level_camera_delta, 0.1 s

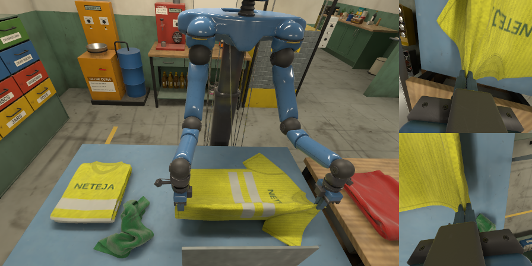R -45 755 401, 0 99 -12, 5 -12 -99, 6. L 567 757 424, 1 99 -12, -4 12 99, 6. Base. Camera 1690, 3 65 76, 100 -5 0

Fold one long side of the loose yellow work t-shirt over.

R500478497493500500502 L500478497493500500501 B500500500
